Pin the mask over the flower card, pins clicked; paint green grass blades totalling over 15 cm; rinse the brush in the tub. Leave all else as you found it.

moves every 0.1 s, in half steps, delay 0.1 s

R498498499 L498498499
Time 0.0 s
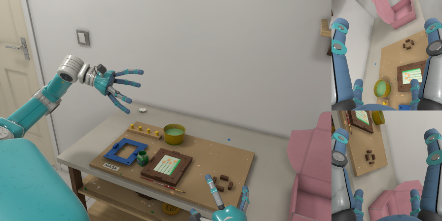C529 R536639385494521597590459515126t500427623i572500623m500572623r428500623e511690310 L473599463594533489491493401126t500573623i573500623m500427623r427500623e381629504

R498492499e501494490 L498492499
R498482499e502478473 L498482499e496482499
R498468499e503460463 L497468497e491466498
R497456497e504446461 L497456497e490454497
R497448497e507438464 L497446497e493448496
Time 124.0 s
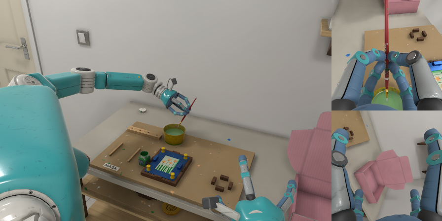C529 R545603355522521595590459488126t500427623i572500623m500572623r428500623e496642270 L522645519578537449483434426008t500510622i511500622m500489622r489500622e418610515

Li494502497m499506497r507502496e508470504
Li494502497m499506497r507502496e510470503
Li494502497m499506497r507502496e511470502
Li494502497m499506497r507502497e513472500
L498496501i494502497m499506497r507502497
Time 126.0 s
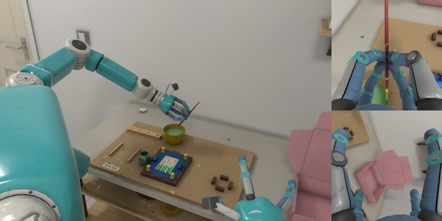C529 R545603355522521595590459488126t500427623i572500623m500572623r428500623e496642270 L522647511585552495531442424008t500510622i511500622m500489622r489500622e416580516

L497502472501464512500i494502497m499506497r507502496
L497504472500464513500i494502497m499506497r507502497
L498502471498464511500i494502497m499506497r507502497
L497504470496464511500i494502497m499506497r507502497
L496504468490464510500i494502497m499506497r507502496
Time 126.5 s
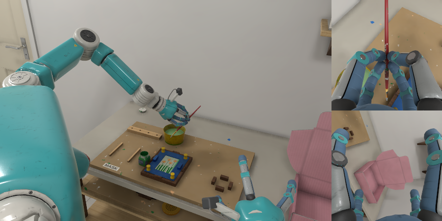C529 R545603355522521595590459488126t500427623i572500623m500572623r428500623e496642270 L521649504577560520558447438008t500510622i511500622m500489622r489500622e426573512

L498504467487464510500i494502497m499506497r507502496
L498504467486466508500i494502497m499506497r507502496
L498504467483468508500i494502497m499506497r507502497
L498504467480468507500i494502497m499506497r507502497
L498506467480468507500i494502497m499506497r507502497
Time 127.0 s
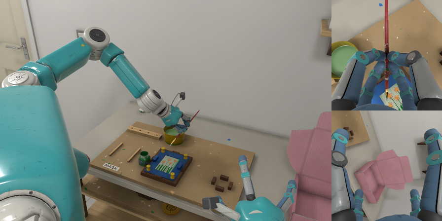C529 R545603355522521595590459488126t500427623i572500623m500572623r428500623e496642270 L520651496562570534578447467008t500510622i511500622m500489622r489500622e436571506

L498506467478470507500i495502497m499506497r507502496
L498506467476472505500i495502497m499506497r507502496
L496504468476472505500i494502497m499506497r507502496
L496506468475472506500i494502497m499506497r507502497
L496506468474474505500i494502497m499506497r507502497
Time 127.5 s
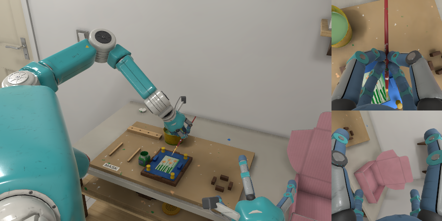C529 R545603355522521595590459488126t500427623i572500623m500572623r428500623e496642270 L519654487548581534586449501008t500510622i511500622m500489622r489500622e443572502

L496506468472474503500i494502497m499506497r507502497
L496504468472474503500i494502497m499506497r507502496
L496504468474474505500i494502497m499506497r507502496
L496506468474472505500i494502497m499506497r507502496
L496508468475472504500i494502498m499506497r506502497
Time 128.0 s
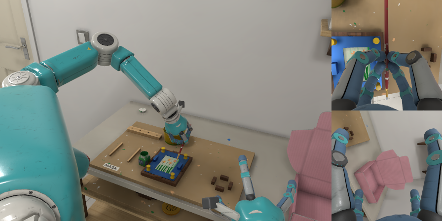C529 R545603355522521595590459488126t500427623i572500623m500572623r428500623e496642270 L518656478537590523584457535008t500510622i511500622m500489622r489500622e445575501

L498506467478470504500i495502498m499506497r507502497
L496506465481468504500i494502497m499506497r507502497
L496506465484468505500i494502497m499506497r507502496
L495508466485466506500i494502497m499506497r507502496
L496506465485466506500i495502497m499506497r507502496
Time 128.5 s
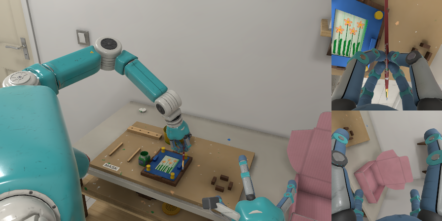C529 R545603355522521595590459488126t500427623i572500623m500572623r428500623e496642270 L517659469527595513571471565008t500510622i511500622m500489622r489500622e449578499

L498506467488466507500i495502497m499506497r506502497
L496506468490466510500i494502497m499506497r507502497
L496506468490464510500i494502497m499506497r507502497
L496506468492464509500i494502498m499506497r507502497e524504475
L496506471493464510500i495502497m499506497r507502496
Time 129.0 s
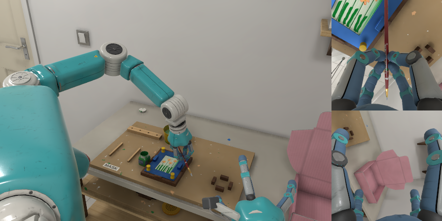C529 R545603355522521595590459488126t500427623i572500623m500572623r428500623e496642270 L517661460516598509547485587008t500510622i511500622m500489622r489500622e454582494

L497504472493464510500i494502497m499506497r507502496
L497504472494464509500i494502497m499506497r507502496
L497506472496464508500i495502498m499506497r506502497
L498510474496464508500i495502498m499506497r506502497
L496516475496464508500i494502497m499506497r507502497
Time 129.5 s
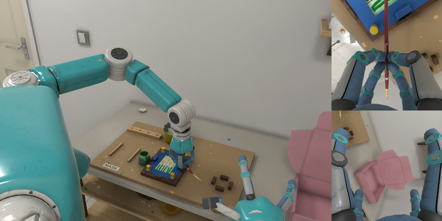C529 R545603355522521595590459488126t500427623i572500623m500572623r428500623e496642270 L516664452504600506516493598008t500510622i511500622m500489622r489500622e459584488

L498522477498464507500i494502497m499506497r507502497
L499530478499462506500i494502497m499506497r507502497
L497540480499464506500i494502497m499506497r507502496e513524478
L496546481500466503500i494502497m499506497r507502496
L496548485500470500500i494502497m499506497r507502496
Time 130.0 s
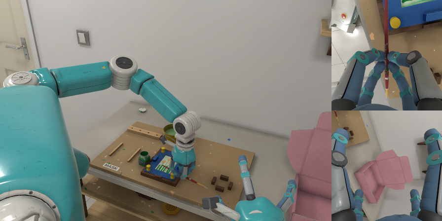C529 R545603355522521595590459488126t500427623i572500623m500572623r428500623e496642270 L515672446495600504482495598008t500510622i511500622m500489622r489500622e464590482

L497548492500482500500i494502497m499506497r506502497
L499544498i494502497m499506497r506502497
L500534500i494502497m499506497r507502497
L499522498i494502497m499506497r507502497
L497510500i494502497m499506497r507502497
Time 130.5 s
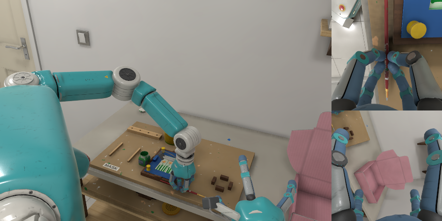C529 R545603355522521595590459488126t500427623i572500623m500572623r428500623e496642270 L515684444493600503468495595008t500510622i511500622m500489622r489500622e465598478

Li495502497m499506497r507502496
Li494502497m499506497r506502497
Li495502497m499506497r506502497
Lt500498499i496501498m499504498r504501498
L498500501t500499500i499500500m500501500r501500500
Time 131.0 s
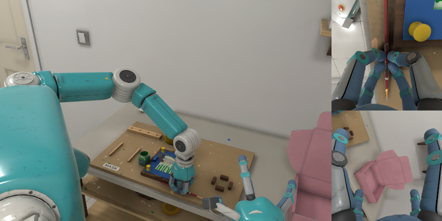C529 R545603355522521595590459488126t500427623i572500623m500572623r428500623e496642270 L515686444494600503468495595008t500510622i511500622m500489622r489500622e465599478

L498504501t500501500i501500500m500499500r499500500
Lt500502500i502500500m500497500r497500500
L499502498500498500500t500504499i503500499m500496500r496500500
L499498498t500504500i504500500m500495501r495500501
L499488498m500495501
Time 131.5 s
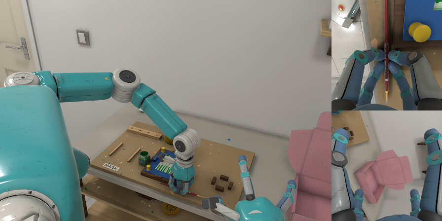C529 R545603355522521595590459488126t500427623i572500623m500572623r428500623e496642270 L515686444494600503467495594013t500514622i513500622m500487621r488500621e465600478

L503472498r496500501
L512462493t500501500
L536466481499500496500t500502500i501500500
L559476468498500494500t500502501i502500501m500499501e524498449
L570486463498502494500r499500501
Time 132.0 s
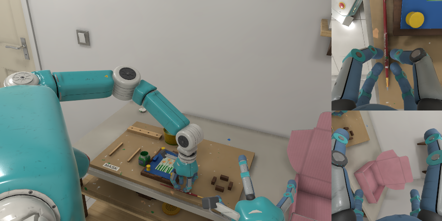C529 R545603355522521595590459488126t500427623i572500623m500572623r428500623e496642270 L519680442495600503467496594020t500516622i516500622m500483622r483500623e466597476

L565494463498502494500
L548498471496500495500
L532498483
L516498491
hold
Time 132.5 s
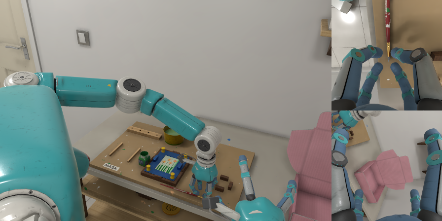C529 R545603355522521595590459488126t500427623i572500623m500572623r428500623e495642270 L534679435499600500468499595022t500518623i518500623m500482623r482500623e472601460

hold
L500502503t500498500i498500500m500502500r502500500
L502506503502498499500t500494500i495500500m500505500r506500500
L502510503i494500500m500505500
L502510503499498498500t500494500i494500500m500506500r506500500
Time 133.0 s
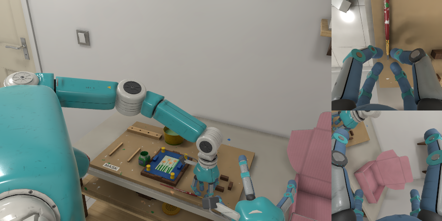C529 R545603355522521595590459488126t500427623i572500623m500572623r428500623e495642270 L535680435499600501467499594018t500515623i516500623m500484623r484500624e472602459

L501510502t500494500i494500500m500506500r506500500
L500508500t500494500i494500500m500506500r506500500
L500508500t500494499i494500499m500506499r507500499
L498508501t500495499i493500499m500506499r507500499
L497510500t500497499i496500498m500503499r505500498
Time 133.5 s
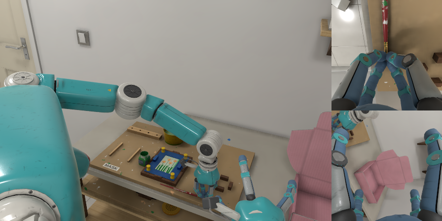C529 R545603355522521595590459488126t500427623i572500623m500572623r428500623e495642270 L536683435500600500466500594002t500507624i509500624m500491624r491500624e472605458

L499508498t500494497i492500496m500507496r508500495
L499506498i492500496m500508496r509500495
Li492500496
L497500500t500479486i471500478m500528479r529500478
Lt500467469i458500451m500541453r543500451
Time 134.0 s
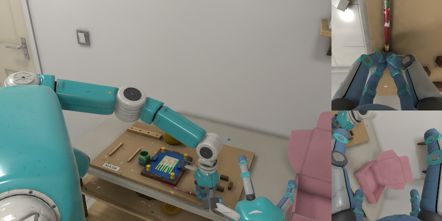C529 R545603355522521595590459488126t500427623i572500623m500572623r428500623e495642270 L535685435500600500466500594000t500506624i507500624m500493623r493500624e472606457

Lt500462457i456500432m500543434r544500432
Li456500433r544500433
L500498500
Li457500434m500543435r544500434
L499500498
